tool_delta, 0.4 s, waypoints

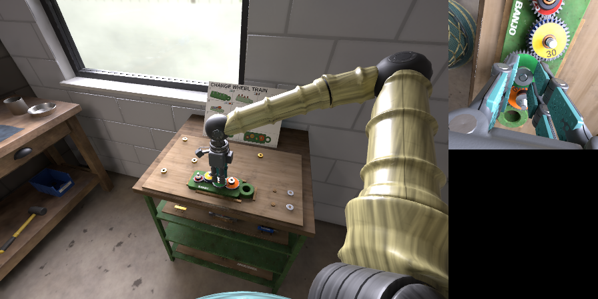R -18 587 538, 0 100 0, 27 0 96, 23. Base. Head -29 40. Camera 676, 0 64 77, 100 0 0

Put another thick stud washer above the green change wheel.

R501500512500500500494 E500500
